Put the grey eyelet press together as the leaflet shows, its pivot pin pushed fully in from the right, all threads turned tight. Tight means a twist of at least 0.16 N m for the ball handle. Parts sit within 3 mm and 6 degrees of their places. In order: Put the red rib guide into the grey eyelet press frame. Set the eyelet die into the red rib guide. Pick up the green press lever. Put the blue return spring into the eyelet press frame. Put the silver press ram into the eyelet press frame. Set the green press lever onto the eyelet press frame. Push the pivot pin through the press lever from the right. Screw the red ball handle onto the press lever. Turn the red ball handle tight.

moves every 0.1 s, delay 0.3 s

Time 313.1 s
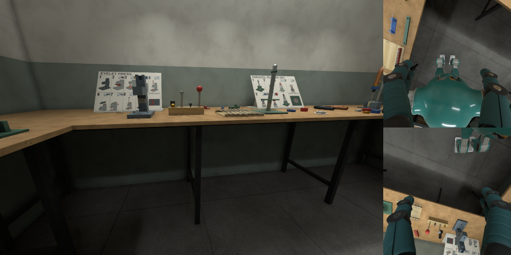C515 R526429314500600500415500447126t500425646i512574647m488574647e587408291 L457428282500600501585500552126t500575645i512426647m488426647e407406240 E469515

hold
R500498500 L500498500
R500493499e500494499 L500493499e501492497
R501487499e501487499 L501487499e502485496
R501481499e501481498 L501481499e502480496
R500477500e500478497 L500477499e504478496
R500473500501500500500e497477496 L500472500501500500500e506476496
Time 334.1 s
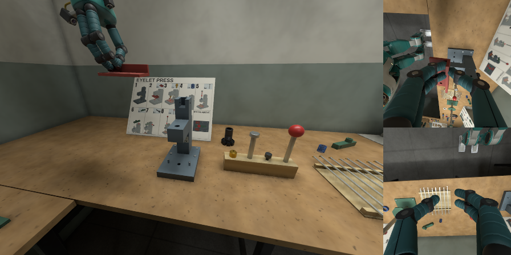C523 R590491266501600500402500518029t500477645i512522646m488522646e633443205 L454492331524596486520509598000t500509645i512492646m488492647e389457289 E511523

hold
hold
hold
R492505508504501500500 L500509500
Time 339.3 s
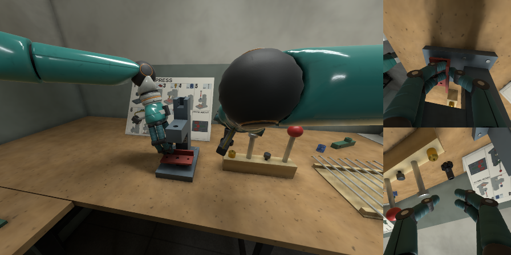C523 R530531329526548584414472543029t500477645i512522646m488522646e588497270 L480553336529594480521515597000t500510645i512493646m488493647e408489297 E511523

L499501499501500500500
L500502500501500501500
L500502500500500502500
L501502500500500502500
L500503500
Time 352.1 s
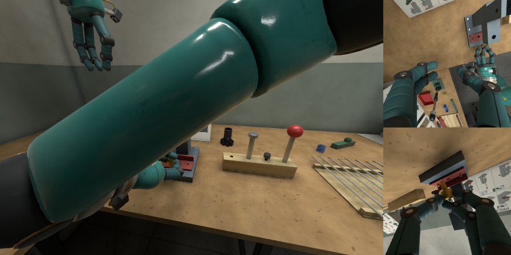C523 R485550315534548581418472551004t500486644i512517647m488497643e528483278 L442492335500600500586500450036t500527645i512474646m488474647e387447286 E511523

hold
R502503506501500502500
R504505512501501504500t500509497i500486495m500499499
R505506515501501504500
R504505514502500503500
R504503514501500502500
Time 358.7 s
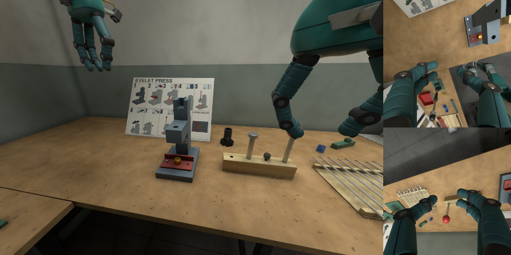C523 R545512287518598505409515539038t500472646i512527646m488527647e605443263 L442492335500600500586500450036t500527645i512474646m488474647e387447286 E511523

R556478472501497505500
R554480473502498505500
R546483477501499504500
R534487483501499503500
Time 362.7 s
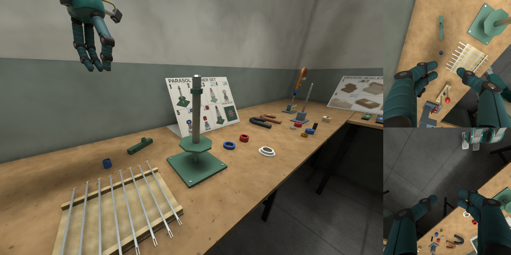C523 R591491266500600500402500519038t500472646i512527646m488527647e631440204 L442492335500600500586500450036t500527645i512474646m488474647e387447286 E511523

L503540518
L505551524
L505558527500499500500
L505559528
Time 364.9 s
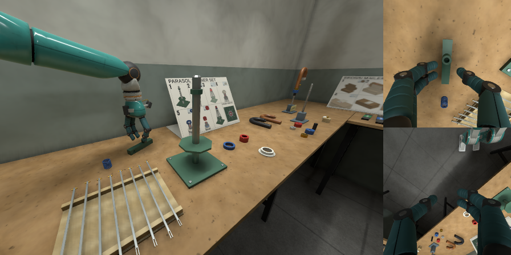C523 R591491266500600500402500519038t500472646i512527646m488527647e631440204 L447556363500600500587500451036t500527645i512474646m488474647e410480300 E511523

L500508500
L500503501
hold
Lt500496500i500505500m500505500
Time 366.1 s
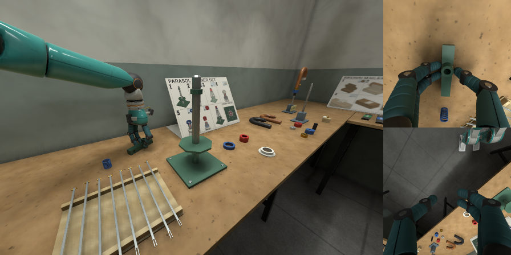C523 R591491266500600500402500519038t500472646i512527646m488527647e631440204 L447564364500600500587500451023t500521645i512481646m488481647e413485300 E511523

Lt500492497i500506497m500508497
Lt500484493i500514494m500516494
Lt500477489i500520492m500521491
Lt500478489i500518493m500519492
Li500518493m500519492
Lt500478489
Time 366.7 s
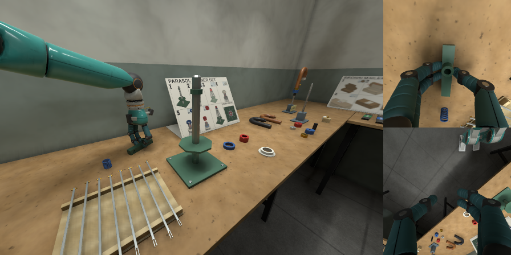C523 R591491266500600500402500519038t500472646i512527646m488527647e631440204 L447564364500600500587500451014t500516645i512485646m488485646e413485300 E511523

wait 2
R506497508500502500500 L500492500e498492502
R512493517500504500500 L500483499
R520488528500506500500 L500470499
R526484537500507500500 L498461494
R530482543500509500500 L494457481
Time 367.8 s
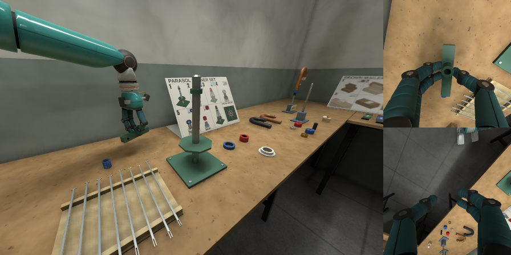C523 R604483285499600500405500533038t500472646i512527646m488527647e630440215 L446546358500600500587500451014t500516645i512485646m488485646e405475299 E511523

R515491520500505499500 L487455451e468470471
R508495510 L487454452e471471469
R502500503 L486455451499500500500
L487454452
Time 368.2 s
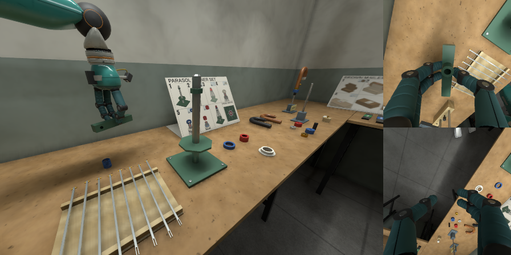C523 R614477300499600500410499543038t500472646i512527646m488527647e627440229 L440527337500600501587500451014t500516645i512485646m488485646e387462288 E511523

L487454452
L487456453
L488459456
L491467466
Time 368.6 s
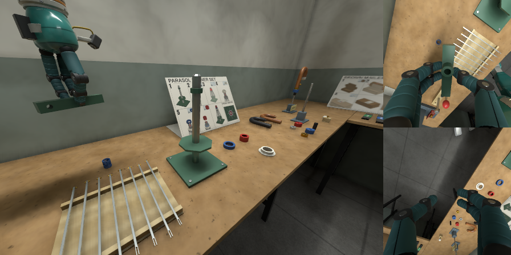C523 R615476302500600500410500544038t500472646i512527646m488527647e626439232 L434508317500600501587500451014t500516645i512485646m488485646e375449273 E511523

L494477477
L497488488
hold
hold
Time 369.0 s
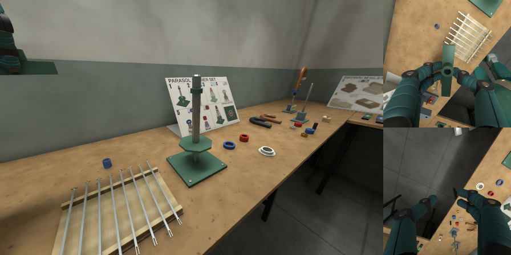C523 R615476302500600500410500544038t500472646i512527646m488527647e626439232 L430492300500600501587500451014t500516645i512485646m488485646e368442258 E511523

hold
hold
B499502505
B497506513
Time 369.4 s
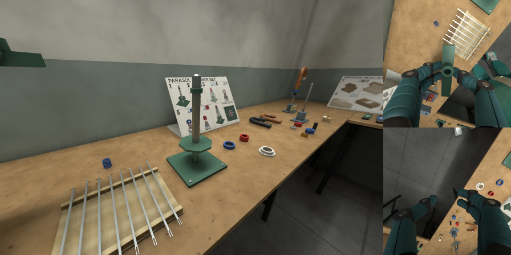C523 R615476302500600500410500544038t500472646i512527646m488527647e626439231 L429491298500600500587500451014t500516645i512485646m488485646e367441256 E511523

B496511523
L498499500500500500500 B494515532
L498499500 B492519541
B491522549
L499499499 B489525556
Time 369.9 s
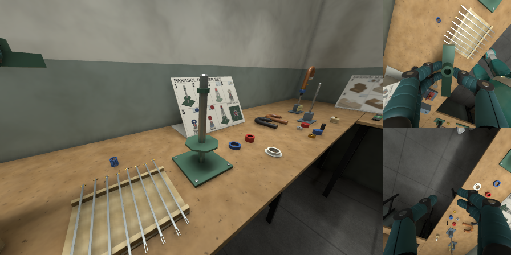C523 R616476302500600500410500544038t500472646i512527646m488527647e626439231 L429491298500600500587500451014t500516645i512485646m488485646e367441256 E511523

B487528563
B486530568
B486532573
B485534577
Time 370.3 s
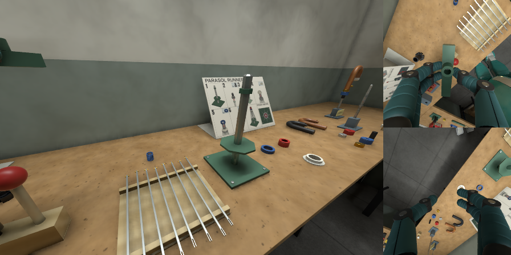C523 R615476302500600500410500544038t500472646i512527646m488527647e626439231 L429491298500600500587500451014t500516645i512485646m488485646e367441256 E511523

B484535579
B483536581
B483536581
B483536581
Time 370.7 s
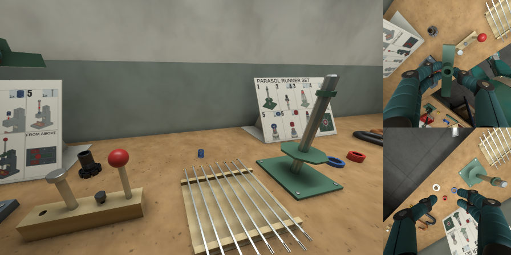C523 R615476302500600499410500544038t500472646i512527646m488527647e626439231 L429491298500600500587500451014t500516645i512485646m488485646e367441256 E511523

B484534579
B485533576
B486532572
B487530567
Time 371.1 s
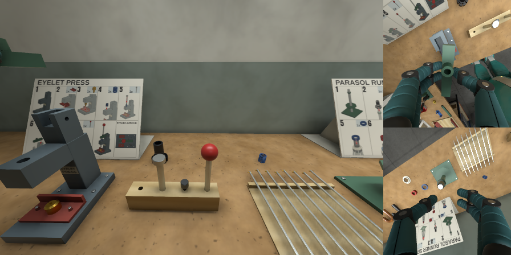C523 R615476302500600499410500544038t500472646i512527646m488527647e626439231 L429491298500600500587500451014t500516645i512485646m488485646e368441256 E511523

B488527561
L501498499500500501500 B489524554
B491520546
B493517538
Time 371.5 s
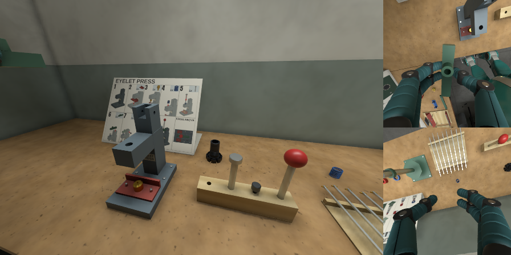C523 R615476302500600499410500544038t500472646i512527646m488527647e626439231 L429491298500600500587499451014t500516645i512485646m488485646e368441256 E511523

B495513529
B496509520
B498505511
L501499500
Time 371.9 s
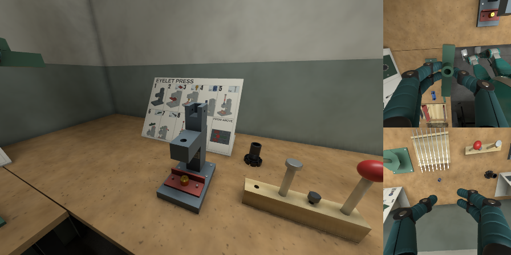C523 R615476302500600500410500544038t500472646i512527646m488527647e626439232 L429491298500600500587500451014t500516645i512485646m488485646e368441256 E511523

hold
hold
hold
hold
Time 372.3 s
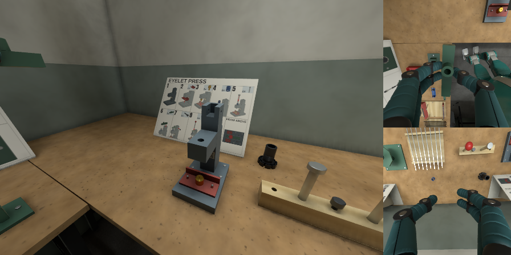C523 R615476302500600500410500544038t500472646i512527646m488527647e626439232 L429491298500600500587500451014t500516645i512485646m488485646e368441256 E511523

R504509499
R509521498
R514535497
R518545497
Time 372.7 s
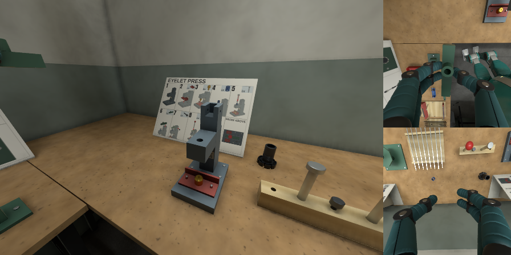C523 R615476302500600500410500544038t500472646i512527646m488527647e626439231 L429491298500600500587500451014t500516645i512485646m488485646e368441256 E511523

R520552496
R521554496
R522555496
R522555496e505512496
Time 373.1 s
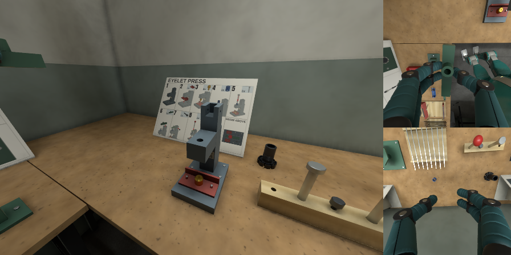C523 R621490301500600499410500544038t500472646i512527646m488527647e629443228 L429491298500600500587500451014t500516645i512485646m488485646e368441256 E511523

R521554496e503511498
R521554496501499500500e502514501
R521555496e502518503
R520554496e501519506
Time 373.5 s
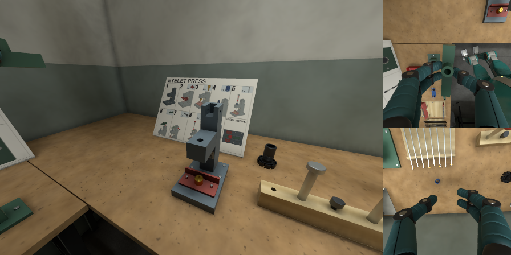C523 R630514299500600499410500544038t500472646i512527646m488527647e631450225 L429491298500600500587500451014t500516645i512485646m488485646e368441256 E511523

R516554496500500500500e500521507
R512548498e499521509
R506537498e499517508
R502525499e499512505
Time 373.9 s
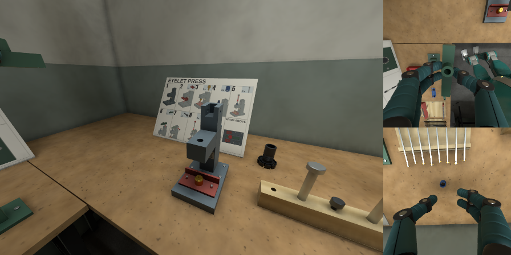C523 R639538297500600500410500543038t500472646i512527646m488527647e632457227 L429491298500600500587500451014t500516645i512485646m488485646e368441256 E511523

R500513499e499505503
hold
R500500500
R500501500
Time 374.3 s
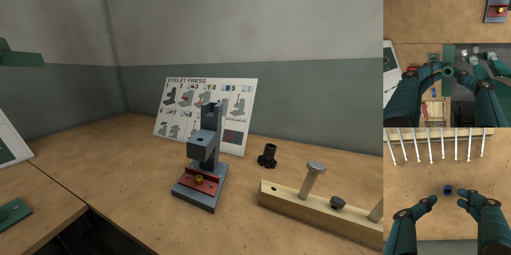C523 R643555297500600500410500543038t500472646i512527646m488527647e631464231 L429491298500600500587500451014t500516645i512485646m488485646e368440256 E511523

hold
hold
hold
hold
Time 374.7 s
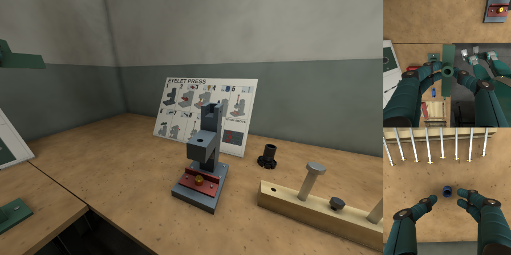C523 R642555297500600500410500543038t500472646i512527646m488527647e631465231 L429491298500600500587500451014t500516645i512485646m488485646e368441256 E511523

hold
R501500500
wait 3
R501505499
R501511499
R501514499
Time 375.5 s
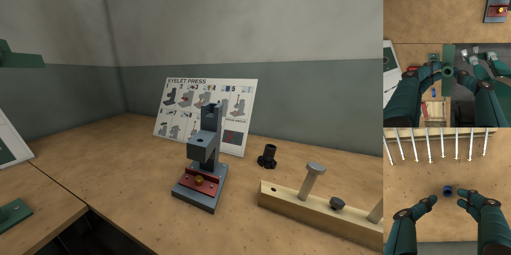C523 R643555297500600500410500543038t500472646i512527646m488527647e631465231 L429491298500600500587500451014t500516645i512485646m488485646e368441256 E511523

R500513500
R500513500
R500511500
R500506500
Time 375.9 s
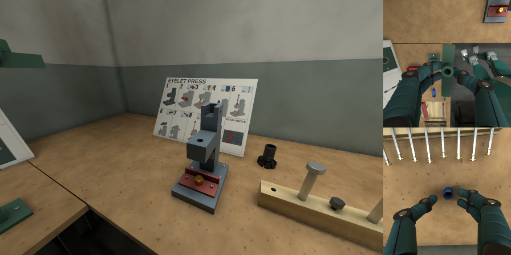C523 R643559297500600500410500543038t500472646i512527646m488527647e631467232 L429491298500600500587500451014t500516645i512485646m488485646e368441256 E511523

R500502500 Li500519492
hold
Rt500504500i500496500m500495500
Rt500505500i500495500
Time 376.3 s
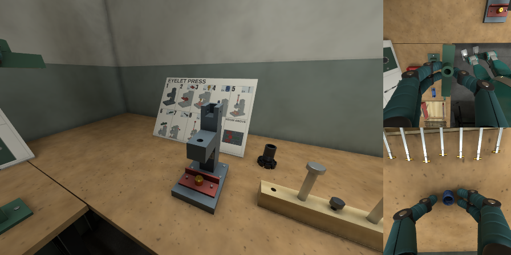C523 R643563297500600500410500543038t500472646i512527646m488527647e630469233 L429491298500600500587500451014t500516645i512485646m488485646e368441256 E511523

Rt500505500m500495500
Rt500505500i500495500m500495500
Rt500505500i500495500m500495500
Rt500505500i500495500m500495500
Rt500505500i500495500m500495500
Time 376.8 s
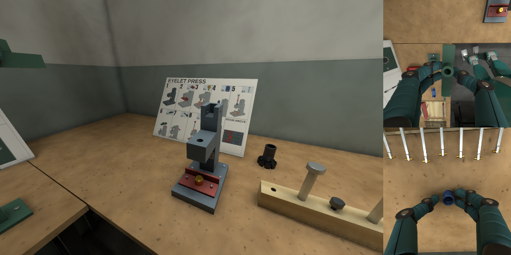C523 R643564297500600500410500543029t500477646i512523646m488523647e630469233 L429491298500600500587500451014t500516645i512485646m488485646e368441256 E511523

Rt500505500i500495500m500495500
Rt500503500i500495500m500494500
Rt500502499i500499499m500498499
Rt500506497i500497498m500496498
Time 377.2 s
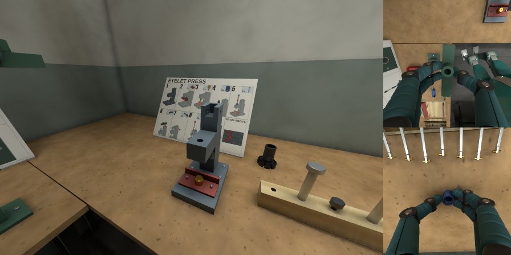C523 R643564297500600500410500543018t500482646i512518647m488517647e630469233 L429491298500600500587500451014t500516645i512485646m488485646e368441256 E511523

Rt500510496i500494497m500494497
Rt500511496i500493498m500493497
Rt500510496i500493498
hold
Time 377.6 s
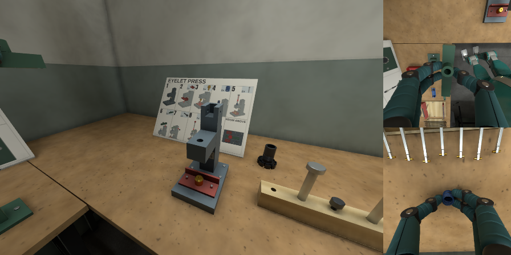C523 R643563297500600500410500543015t500484645i512516646m488515647e630469233 L429491298500600500587500451014t500516645i512485646m488485646e368441256 E511523

Rt500509497
hold
R500499500
R500493500
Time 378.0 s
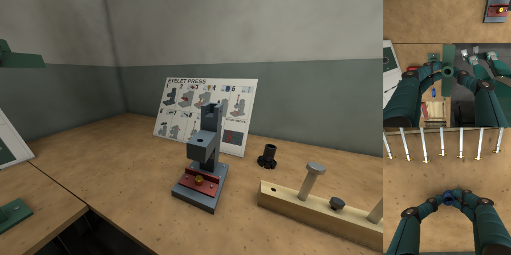C523 R643564297500600500410500543014t500485645i512516646m488515647e630469233 L429491298500600500587500451014t500516645i512485646m488485646e368441256 E511523

R500484500
R497474500
R492467501
R474469502
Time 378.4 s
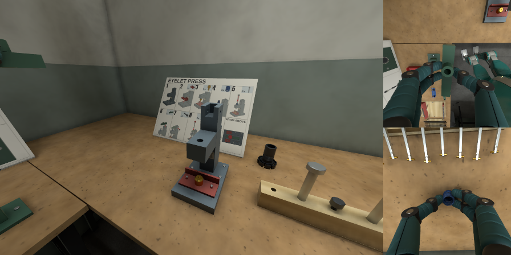C523 R643561297500600500410500543014t500485645i512516646m488515646e630469232 L429491298500600500587500451014t500516645i512485646m488485646e368441256 E511523

R455475504
R443480504e498486503
R439481505
R438481505
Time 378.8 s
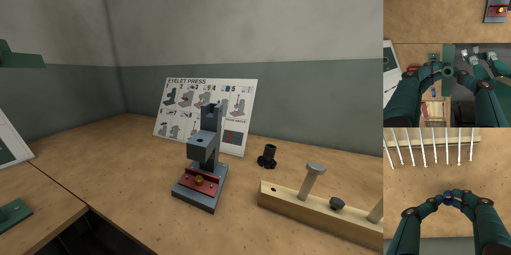C523 R635549297500600500410500543014t500485645i512516646m488515646e631462229 L429491298500600500587500451014t500516645i512485646m488485646e368441256 E511523

R438481505
R438481505
R438481504e489495524
R438481505e487494526
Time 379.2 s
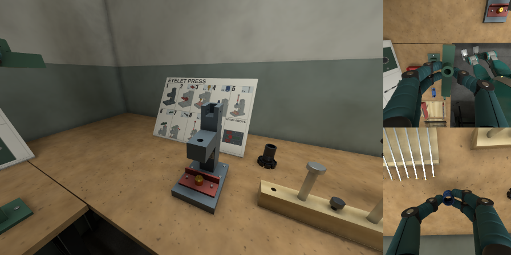C523 R609540299500600500410500543014t500485645i512516646m488515646e630458231 L429491298500600500587500451014t500516645i512485646m488485646e368441256 E511523

R438481505e484496529
R439481505e479496533
R438481505
R438481505
